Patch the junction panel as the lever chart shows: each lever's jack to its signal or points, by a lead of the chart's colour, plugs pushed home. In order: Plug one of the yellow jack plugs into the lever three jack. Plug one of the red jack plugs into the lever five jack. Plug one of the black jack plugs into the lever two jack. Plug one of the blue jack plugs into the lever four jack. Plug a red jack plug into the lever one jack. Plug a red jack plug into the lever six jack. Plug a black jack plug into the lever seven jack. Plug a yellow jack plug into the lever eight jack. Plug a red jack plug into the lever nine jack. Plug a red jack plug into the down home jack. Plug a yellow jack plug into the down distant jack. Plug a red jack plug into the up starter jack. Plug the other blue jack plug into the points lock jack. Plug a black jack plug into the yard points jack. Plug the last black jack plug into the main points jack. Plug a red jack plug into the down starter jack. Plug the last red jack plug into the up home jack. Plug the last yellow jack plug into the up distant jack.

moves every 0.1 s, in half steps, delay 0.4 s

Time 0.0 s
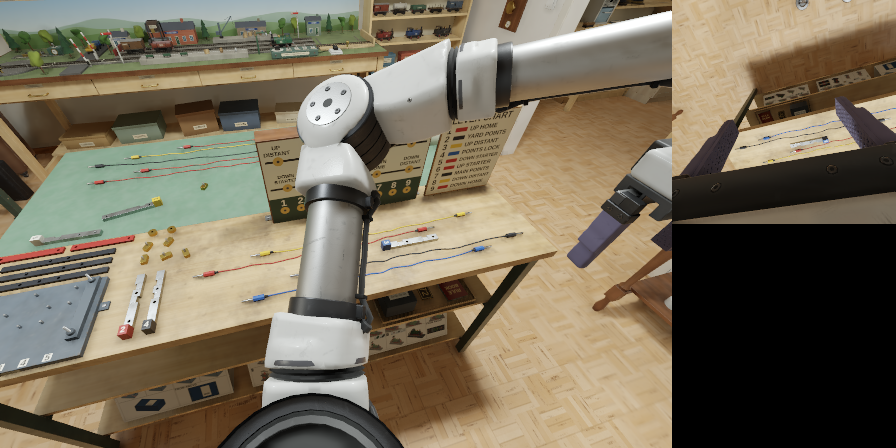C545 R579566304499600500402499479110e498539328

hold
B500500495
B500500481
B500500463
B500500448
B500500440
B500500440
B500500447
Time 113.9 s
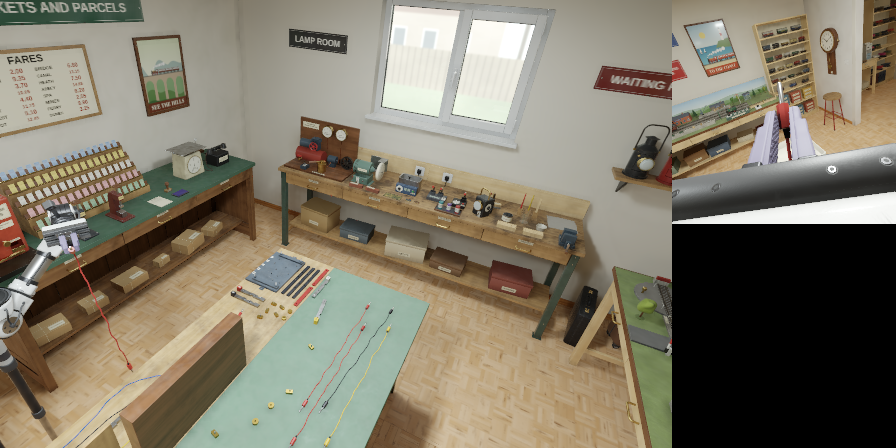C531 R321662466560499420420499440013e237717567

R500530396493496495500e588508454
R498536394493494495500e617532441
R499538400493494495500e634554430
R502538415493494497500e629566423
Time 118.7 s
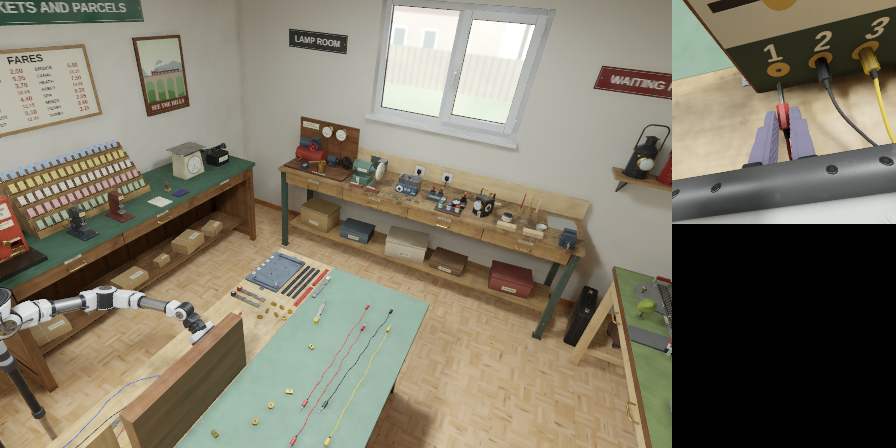C531 R388840531563571467454500411013e263796563

R516502489
R521500488
R518500489
R514500492
hold
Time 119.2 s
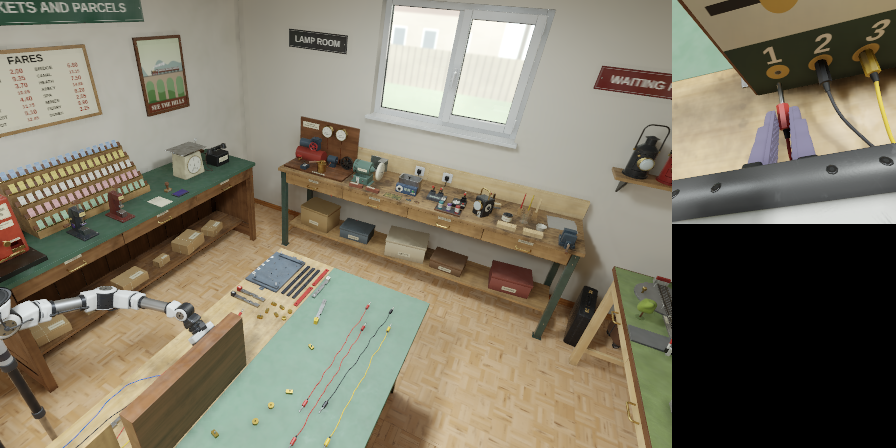C531 R390841530563571467454500411013e264796562

R502500498
hold
hold
R509500496
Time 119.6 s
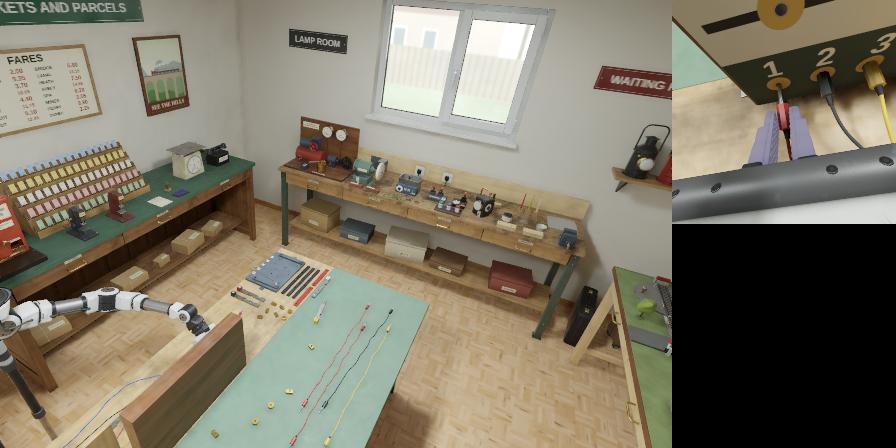C531 R393841528562571467453500412013e267795559

R516500491
R521500488
R525500486
R529504485
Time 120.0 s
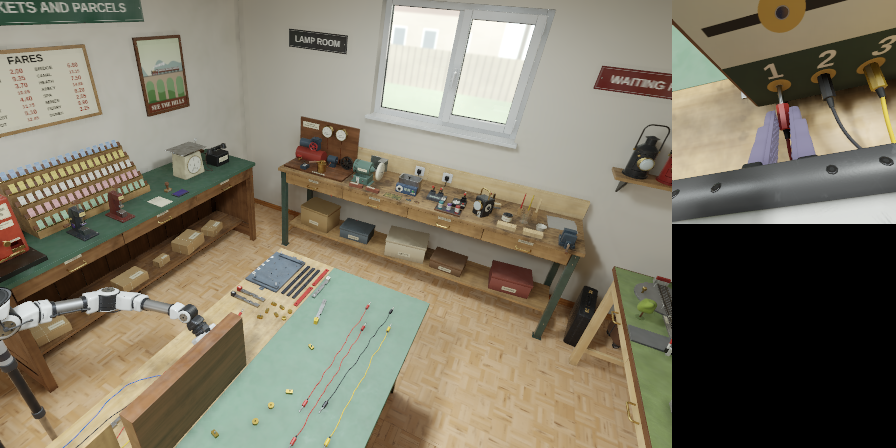C531 R393841528563571467453500411013e268795559

R527502485
R529504485
R529504485
hold
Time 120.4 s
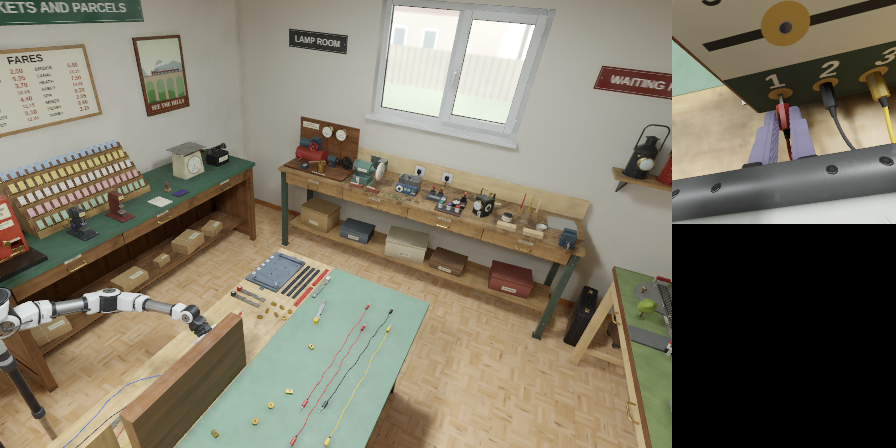C531 R396841527562571467453499412014e271794557

R514504492
R502504498
R496502501
R493502503
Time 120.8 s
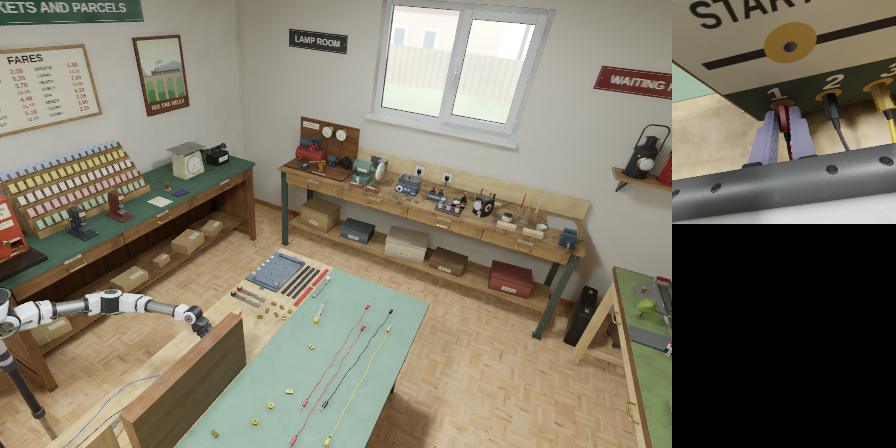C531 R399840525561572467453499412014e274793554

hold
hold
R500500500500500500500
hold
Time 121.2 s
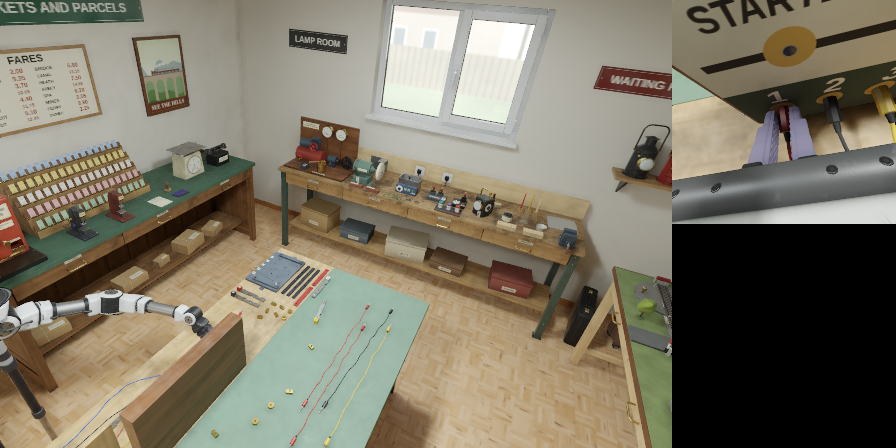C531 R400841525562571467453500411013e273794554

hold
hold
R500500500
hold
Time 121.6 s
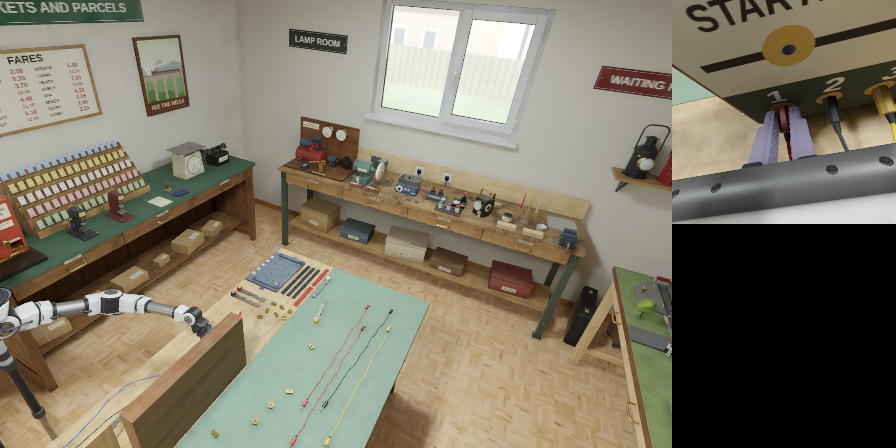C531 R399841525563570467454500411013e273794554

hold
hold
R500500500500500500512
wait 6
R491492504
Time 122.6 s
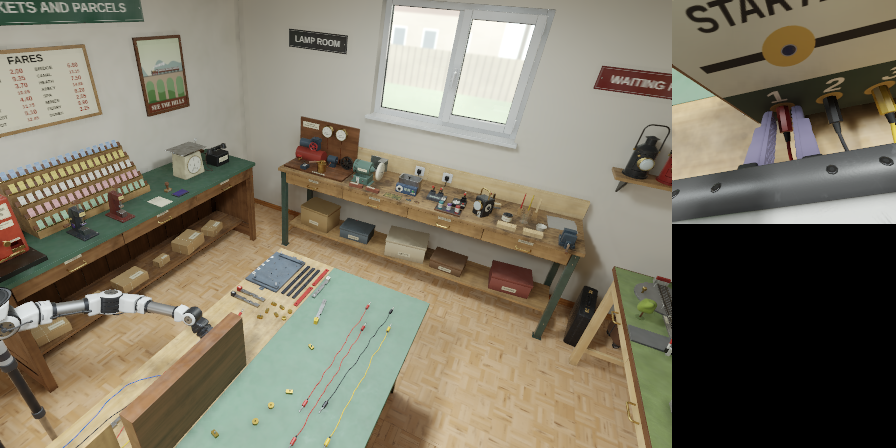C531 R399841525563571467454500411025e273794554

R479480512
R461456523
R443428530500502500500
R425412532500508500500
R409410529500520500500
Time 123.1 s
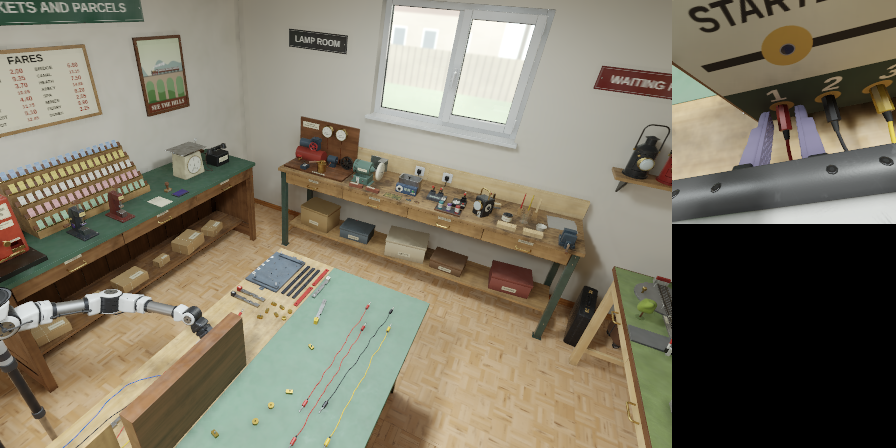C531 R398840525563571467454500411025e273794555

R398416523500532502500
R393420518500540502500
R389422513500546500500
R386424513500548500500
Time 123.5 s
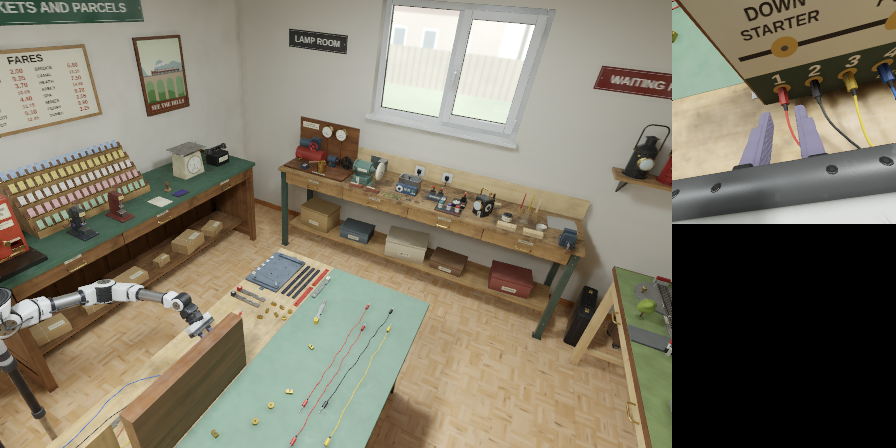C531 R385825531562570465451501413025e262789566

R386424513500548502500
R386422513500550502500
R384422512498550500500
R381424514498550500500
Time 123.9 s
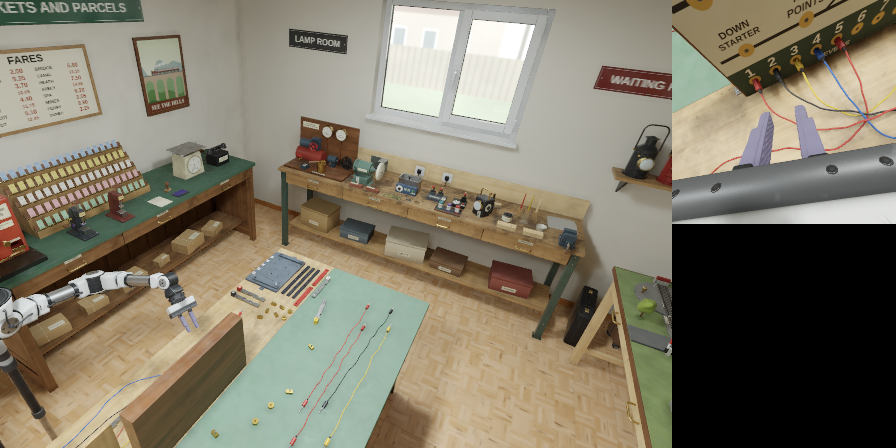C531 R365810535552571452431501427025e248786575

R383422514500550502500
R383422514500550502500
R384422512500548502500
R383422514500550500500e463440513
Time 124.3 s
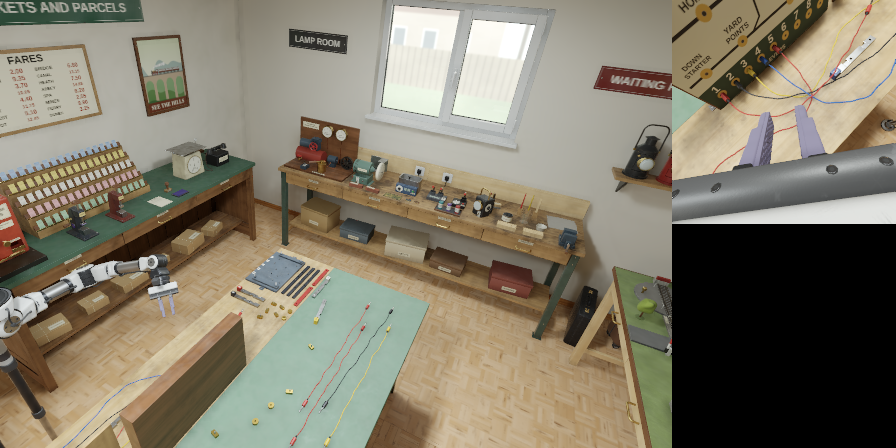C531 R338792538530571436409501459025e237781580

R389426513500548500500e453410513
R400434511500542502500e448400508
R423448508500532502500e455414502
R450466507500522502500e470430496
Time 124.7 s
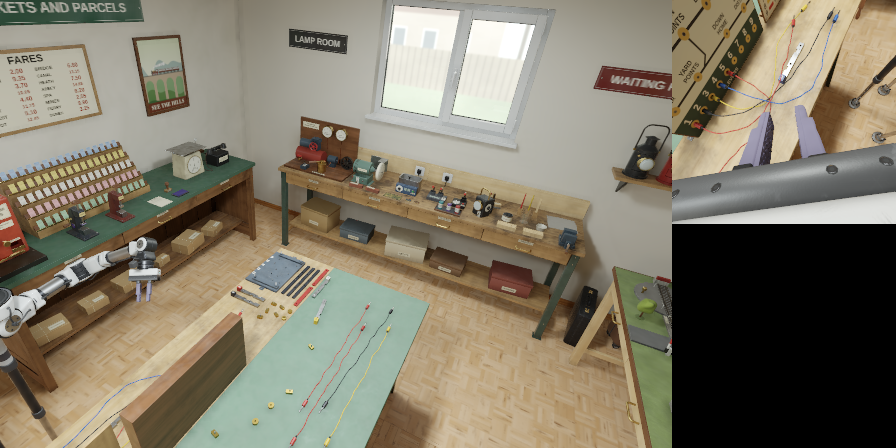C531 R314776540506571430400500491025e230776583

R475482503500514502500e480460496
Re496480497
hold
R500500500
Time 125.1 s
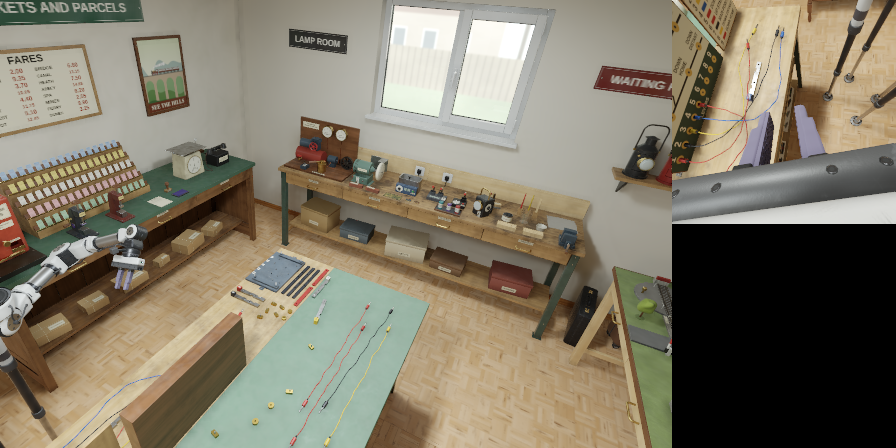C531 R295764543488571431402500518025e220757585

hold
hold
hold
R498498500
hold
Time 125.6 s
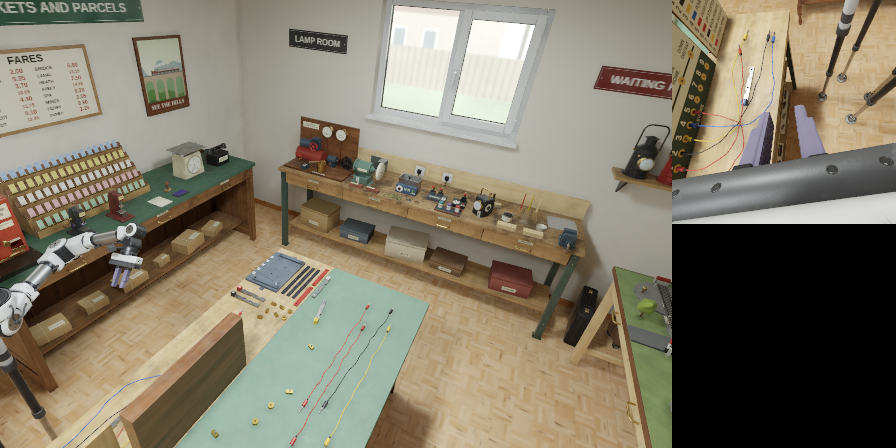C531 R293762543484571431402499522025e218751584

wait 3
B502501500
B504503500
B508505501
B511507501
B514509502
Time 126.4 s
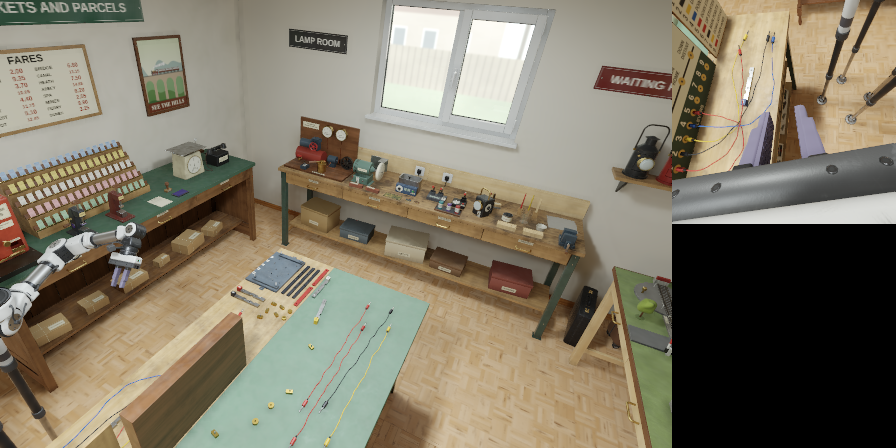C531 R293762543484571431402499522025e218751584

B516511502
B520514502
B523516502
B526517503
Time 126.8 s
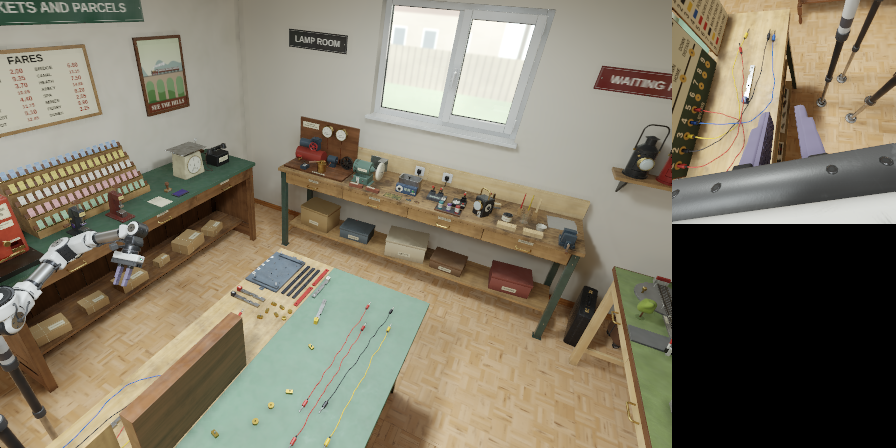C531 R295762546484571431402499521025e220751587

B528518503
B531520503
B533523503
B536525504
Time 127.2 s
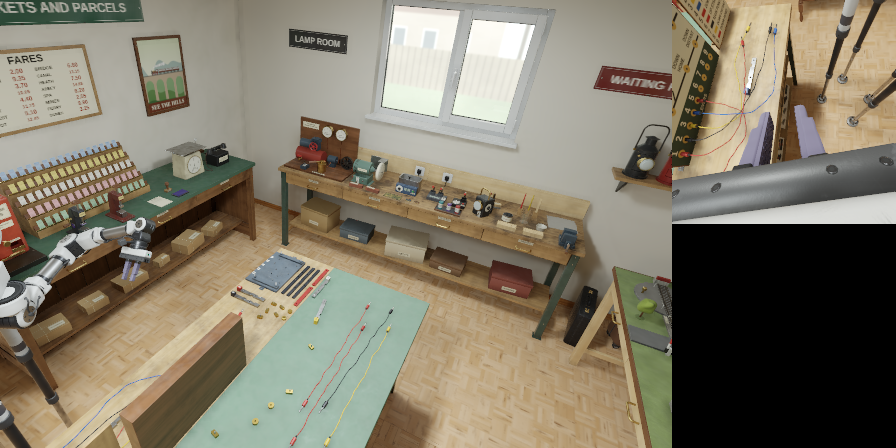C531 R300762555485571431402499521025e224751596

B539526504
B541527504
B543529504
B546531505
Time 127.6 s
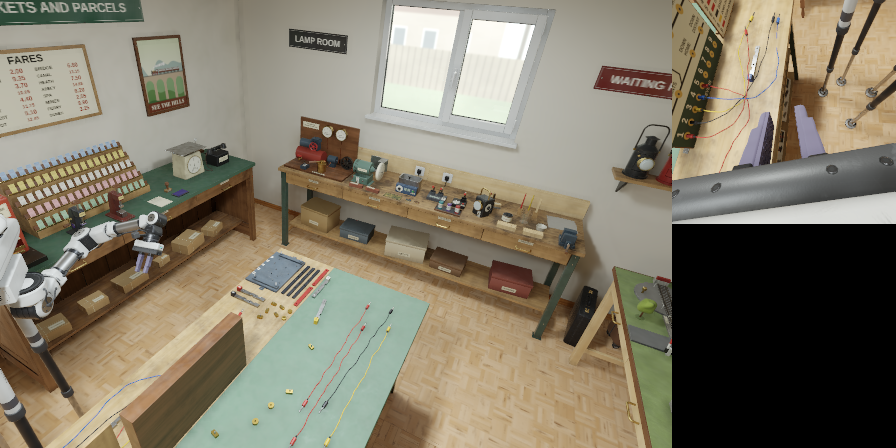C531 R307762569485571431402499520025e232751609

B548533505
B550534505
B552535505
B554536506
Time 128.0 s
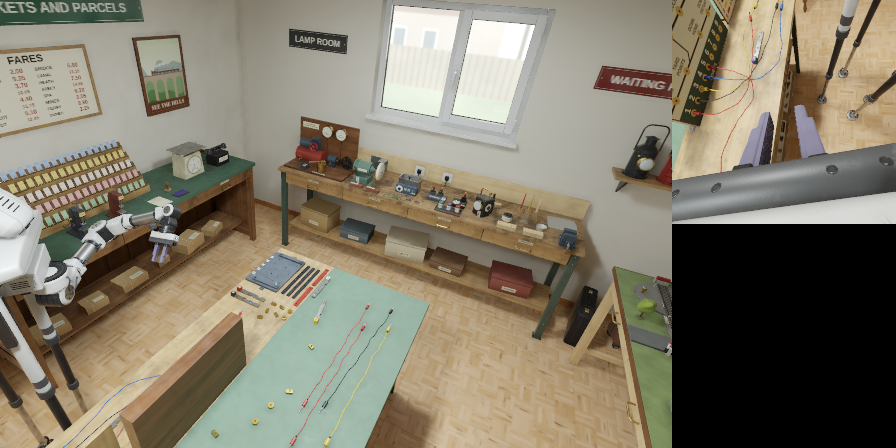C531 R316762586486571431402499519025e241751628

B555537506
B557538506
B558539506
B560540506
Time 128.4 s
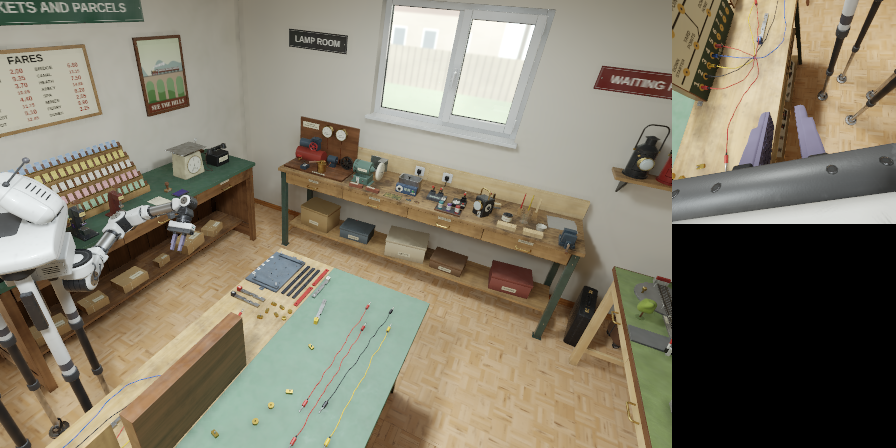C531 R330762612487571431402499517025e253751650

B561541506
B562542507
B563543507
B563543507
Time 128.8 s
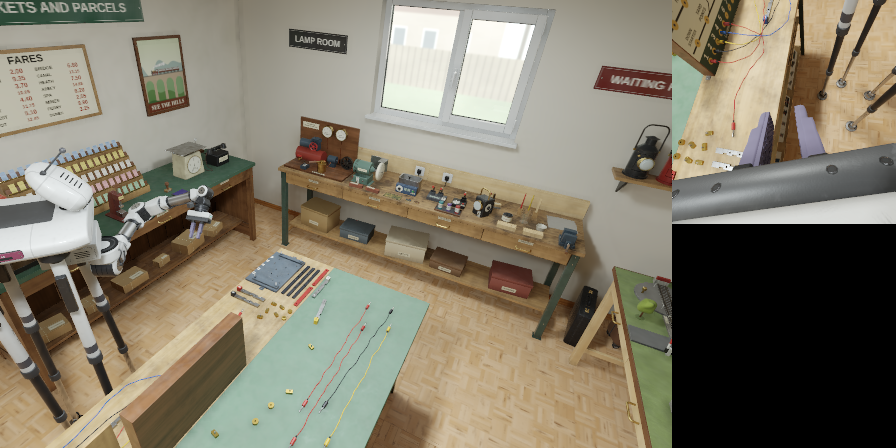C531 R341762636488571431401499516025e265751676

B564543506
B565543506
B565544507
B565544507
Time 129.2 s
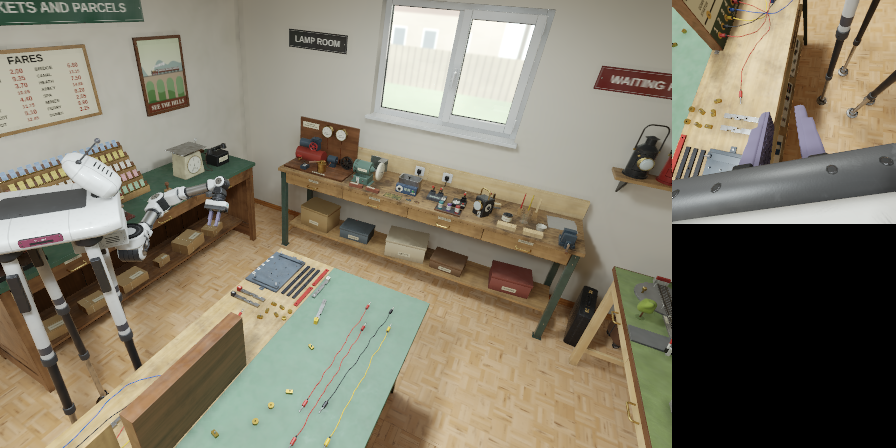C531 R357762670490571430401499514025e279751705

B565544507
B565544507
B565544507
B565544506
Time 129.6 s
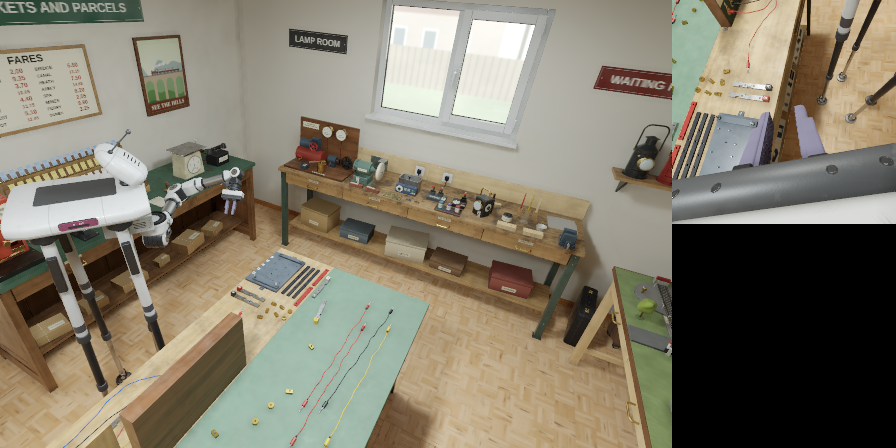C531 R371762701491571430401499512025e292751735

B564543506
B563542507
B562542507
B562542506
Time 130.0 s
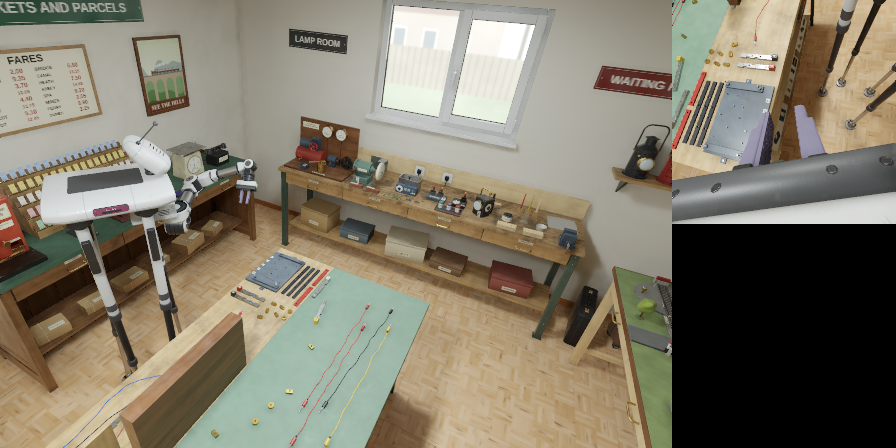C531 R385762734493571430400499510025e305751766

B561541506
B559540506
B557539506
B556538506
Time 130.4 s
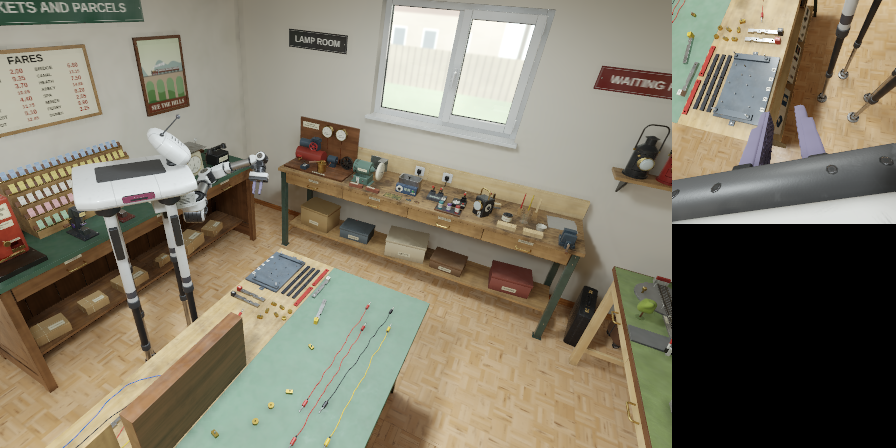C531 R397762765494571430400499508025e317751796

B555537506
B554536506
B552534505
B549533505
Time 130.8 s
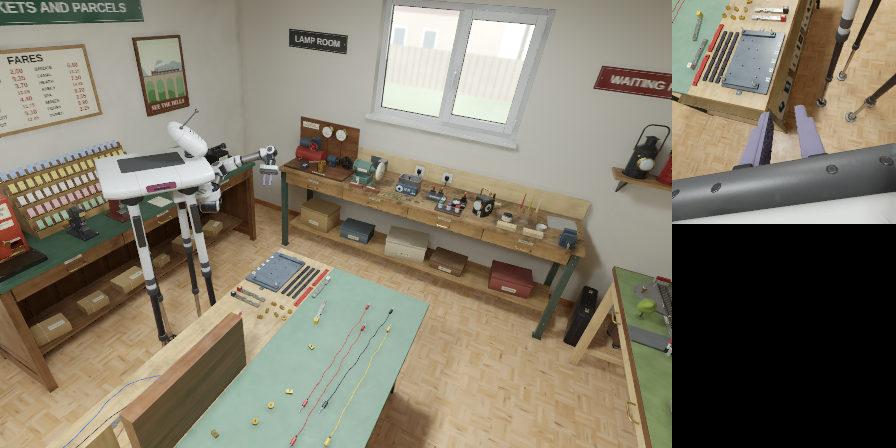C531 R408762795495571430400499506025e327751824

B547532505
B545530505
B543528504
B540527504
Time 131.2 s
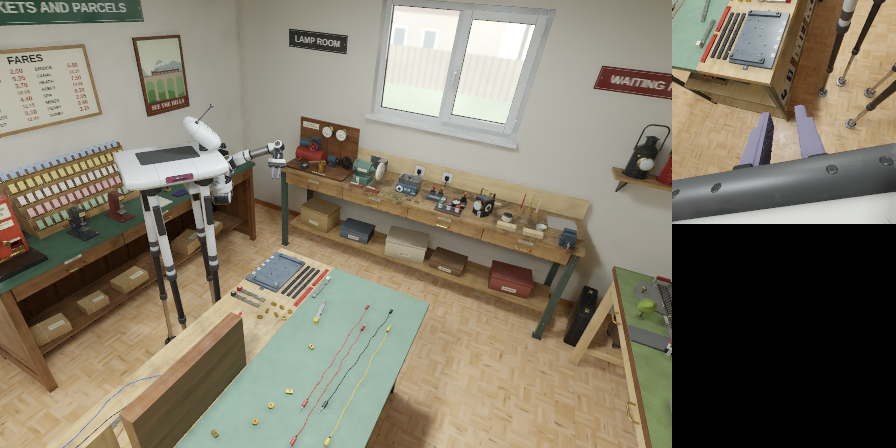C531 R418762823496571430400499504025e337751850

B538526504
B535524504
B533522503
B530520503
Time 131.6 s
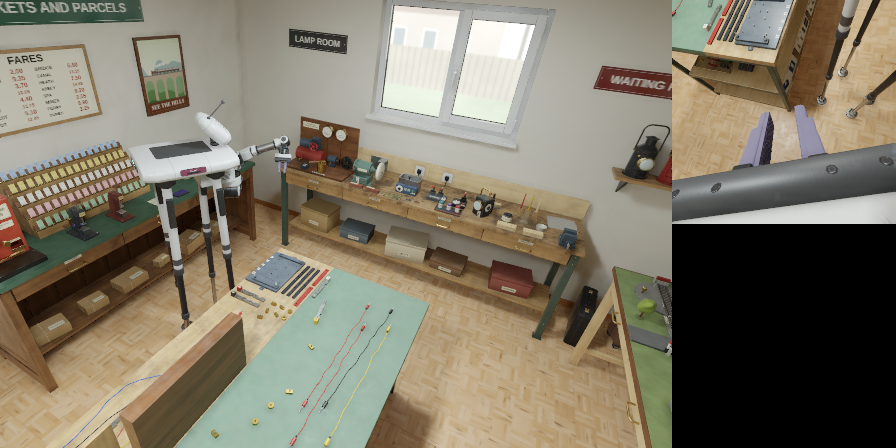C531 R426762846497571430400499503025e344751872

B527518503
B524516503
B522515502
B519513502
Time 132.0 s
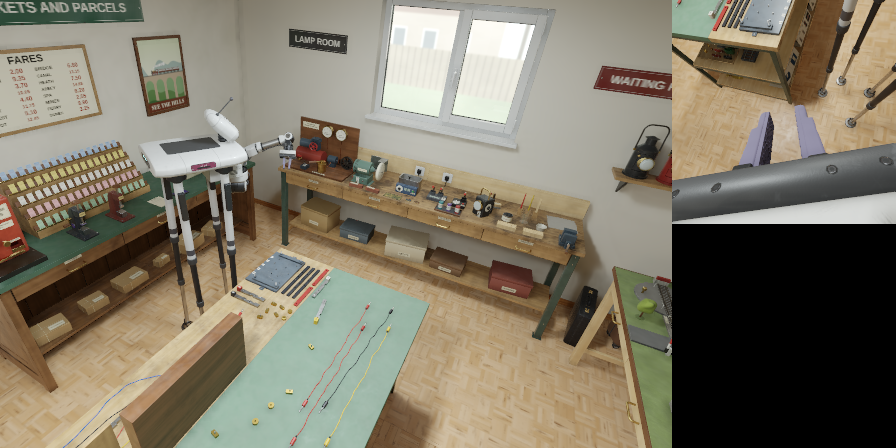C531 R432762864498571430400499502025e350751889

B516510502
B513508501
B510506501
B506505501
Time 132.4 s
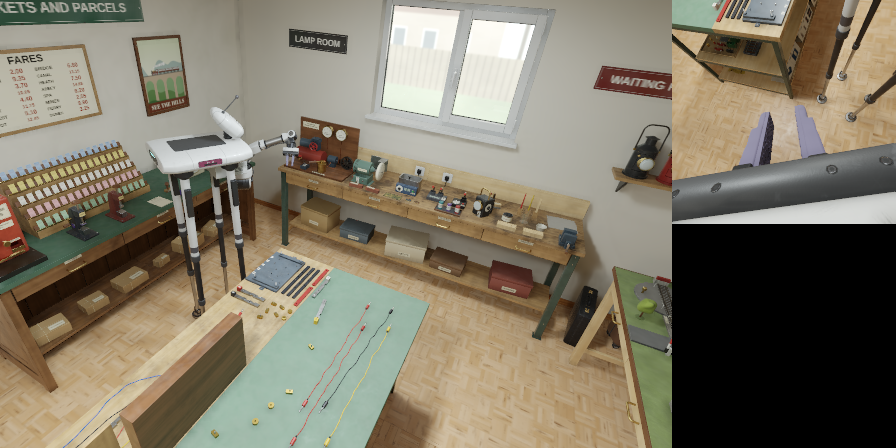C531 R436762877499571430400499501025e353751901

B503503500
B502502498
B504502494
B509505488
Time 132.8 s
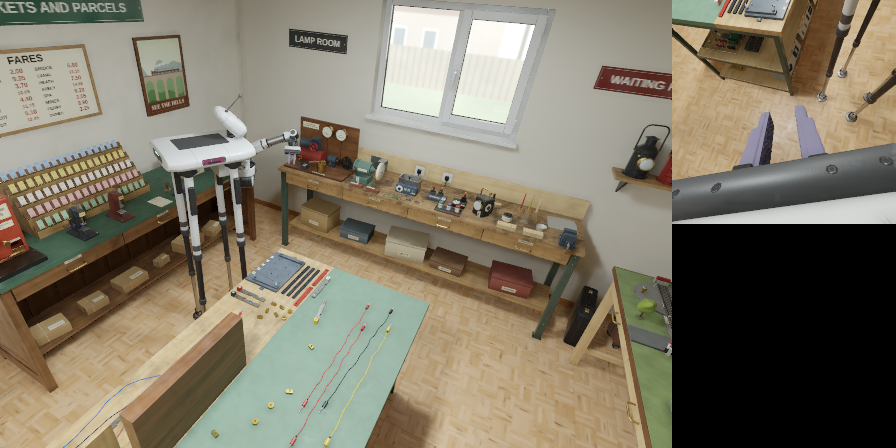C531 R438762883499571430400499501025e356751908

B515510481
B520513474
B525516468
B530519462
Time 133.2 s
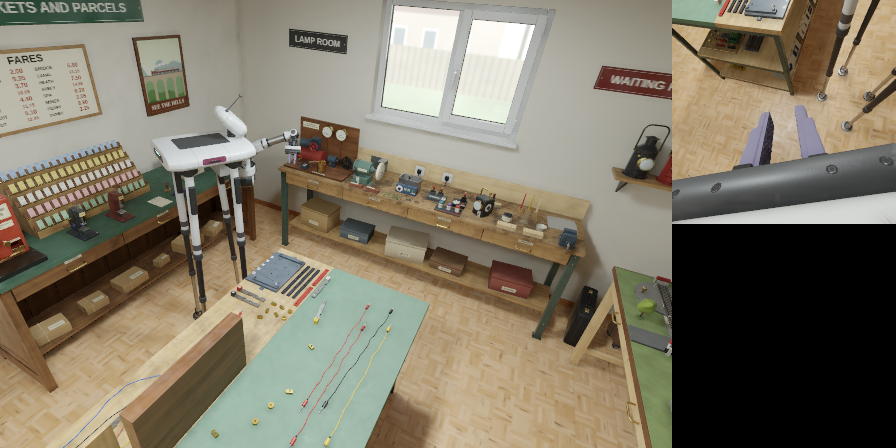C531 R439762884499571430400499501025e357751909

B534521456
B538523450
B543526445
B547528440
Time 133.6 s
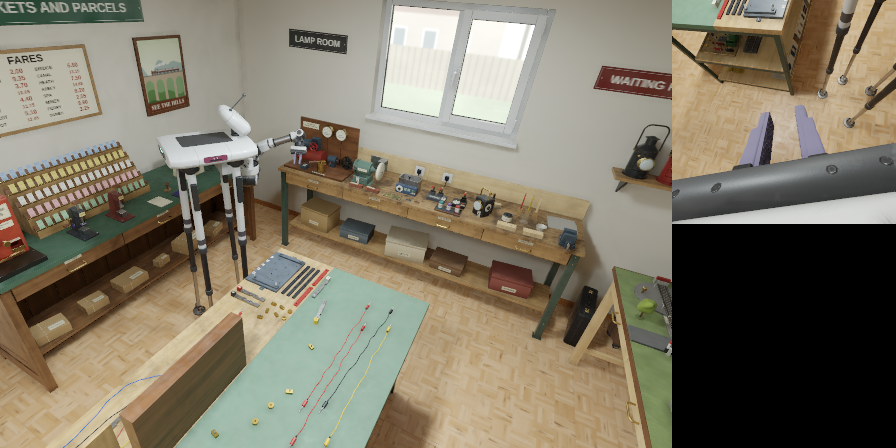C531 R447762884495571430400499507025e369751915

B550530435
B553531431
B556533428
B559534425
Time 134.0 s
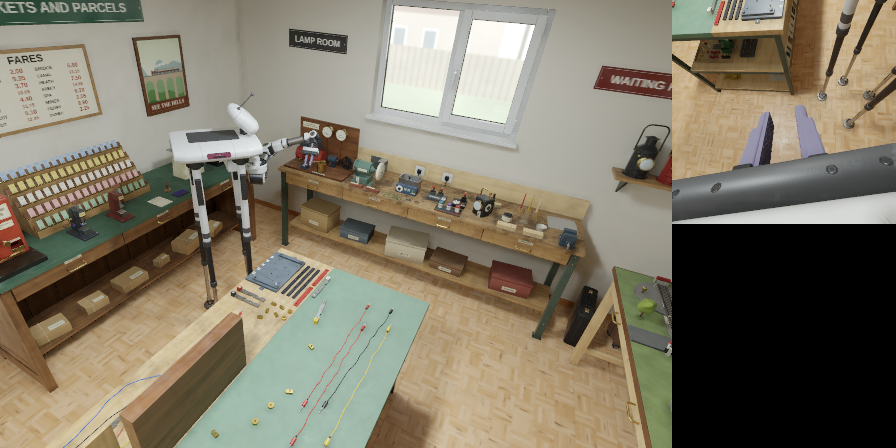C531 R467762882485571431402499520025e395751923

B562535421
B563536419
B564537418
B565537417
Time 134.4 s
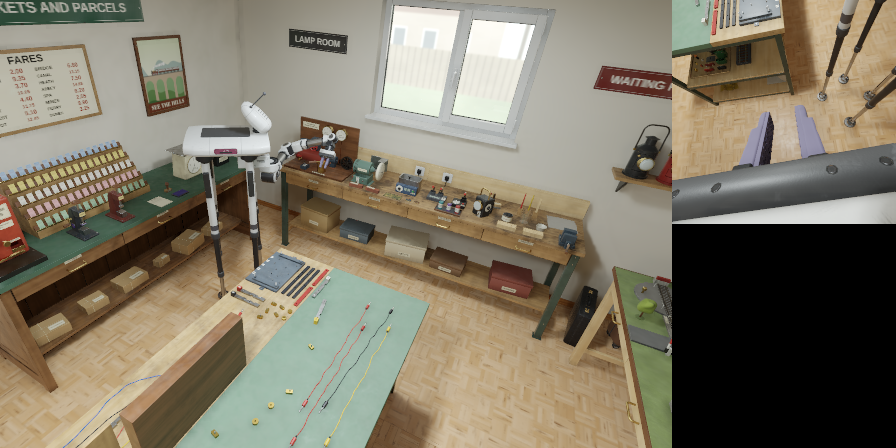C531 R497762872470571436409499542025e433751928

B566537416
B566538416
B566538416
B565537417
